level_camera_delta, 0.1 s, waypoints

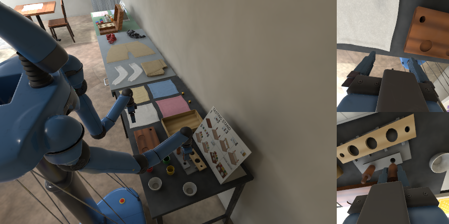R 74 1089 753, 0 100 0, 31 0 -95, 27. L -308 1060 1097, 0 100 0, 31 0 -95, 94. Base. Camera 2015, -2 68 73, 100 3 0

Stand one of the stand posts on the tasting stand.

R457482520500500500473 L500500500
